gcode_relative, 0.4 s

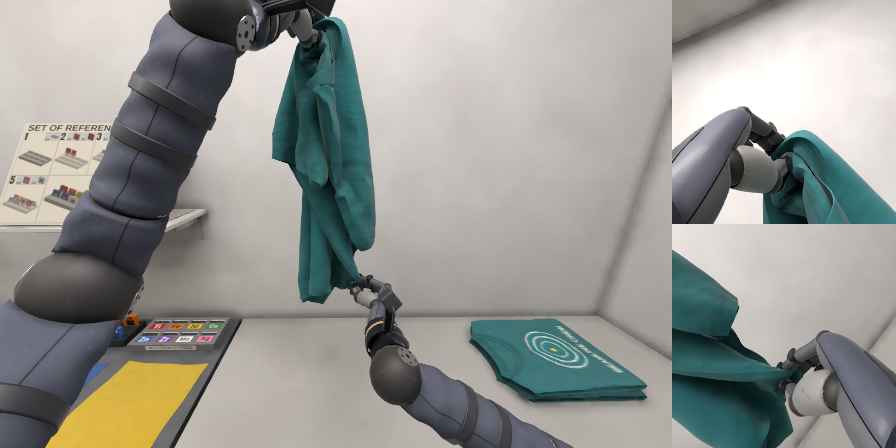R 636 -36 1155, 76 65 0, 65 -76 7, 0, tips 13 52 119, 23 56 125, 3 60 126, -12 51 122, -28 53 110. L 625 30 1619, 91 -33 -24, -22 8 -97, 0, tips 20 -50 119, 19 -67 127, 3 -59 126, -13 -53 122, -27 -55 109. Base. Head 0 16. Camera 144 0 1435, 96 0 -28, 0 -100 0

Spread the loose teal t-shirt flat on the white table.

T1 G91 G1 X-5.2 Y-42.3 Z19.1 A-9.5 B-7.5 C-4.0 S0.0
T2 G91 G1 X0.6 Y24.2 Z-16.9 A0.7 B1.8 C0.0 S0.0
